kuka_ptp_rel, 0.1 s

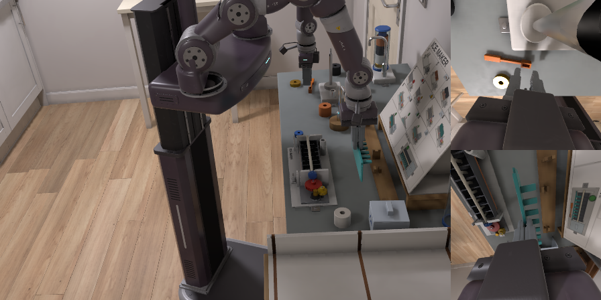R joints -17 49 12 96 0 22 -93, 458 -66 141, 1 0 -100, 94 34 1, 5. L joints 69 35 56 90 -29 0 -31, 162 452 52, 0 -1 -100, 16 -99 1, 24. Torso joints 889. Base. Camera 694 -1330 993, -38 74 -55, 91 39 -11

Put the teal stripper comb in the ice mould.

R: PTP_REL {A1 -1.84, A2 -3.06, A3 1.94, A4 4.49, A5 -1.31, A6 -3.58, A7 3.09}
R: GRIP(0.4)
